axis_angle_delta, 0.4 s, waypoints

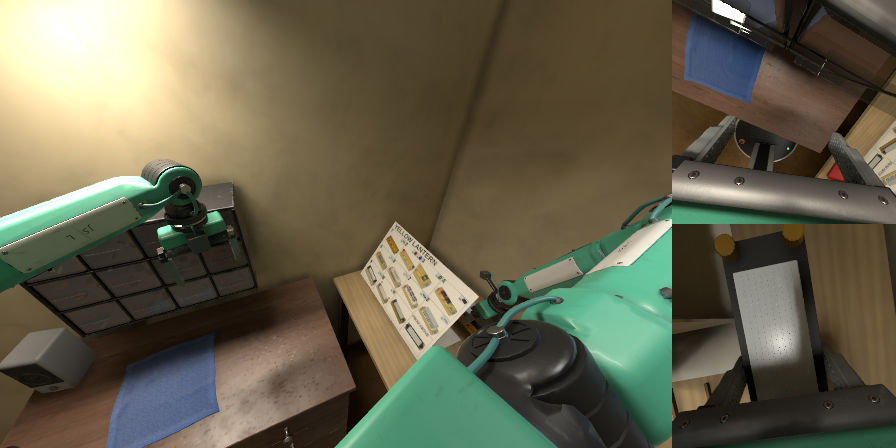R 201 -732 84, 29 -8 -95, -29 -96 -1, 80. L 589 -52 432, 0 0 -100, 0 -100 0, 110. Base. Camera 125 -59 801, 66 -50 -56, -61 -80 0

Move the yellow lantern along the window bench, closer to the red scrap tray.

right position: -8.7 5.7 1.0; rotation: 0.01 0.02 -1.00 12.6; gripper: 7.4
left position: 0.0 0.1 0.0; rotation: -0.71 -0.70 -0.06 0.1
base: 0.0 0.0 0.0
